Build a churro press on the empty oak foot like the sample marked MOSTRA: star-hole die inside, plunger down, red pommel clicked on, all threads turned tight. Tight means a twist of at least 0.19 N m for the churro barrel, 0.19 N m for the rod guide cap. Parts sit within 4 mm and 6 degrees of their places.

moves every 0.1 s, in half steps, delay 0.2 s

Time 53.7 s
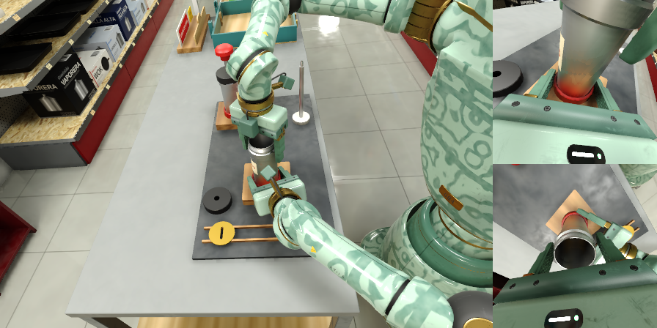C548 R492625369500600500587500451077e514565438 L491649370471537588595500531071e560615274

R502500501500394500500
R500500500498392499500
R500498500498400499500
R499498502500438500500e501486498
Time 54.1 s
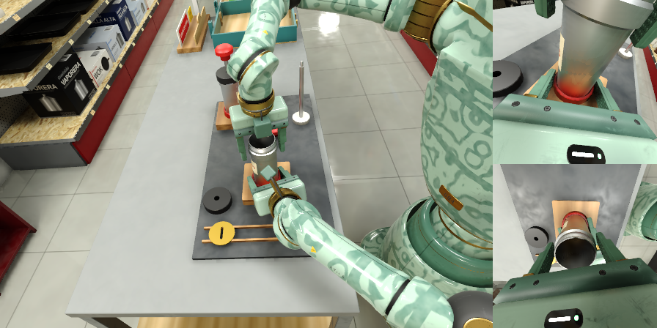C548 R492625369499600500596501529077e514562437 L491649370471537588595500531071e560615274

R502500501500478500500
hold
R500500500500502500476
hold
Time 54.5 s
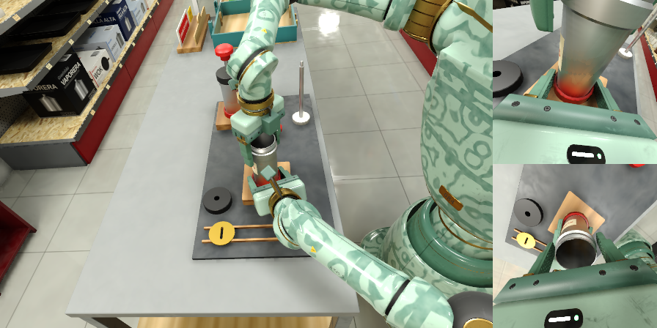C548 R492625369500600500571500571077e514559437 L491649370471537588595500531071e559615273

hold
hold
R500498500500506500500
R500498500500544500500
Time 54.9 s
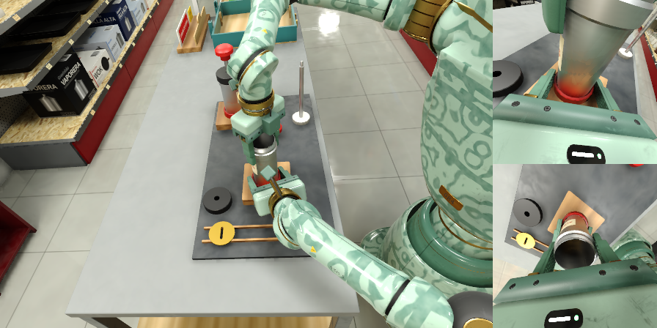C548 R492625369500600500571500570065e514559437 L491649370471537588595500531071e559615273

R500500500502586501500
R500500500502604501500
R500500500500606500500
R500500500500608500500
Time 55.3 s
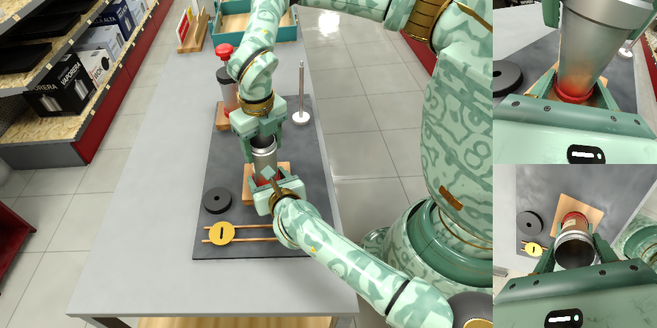C548 R492625369500600500590500544065e514561437 L491649370471537588595500531071e559615273

R500500500500608500500
R500498500500608500500
R500498500500606500500
R500498500500606500500
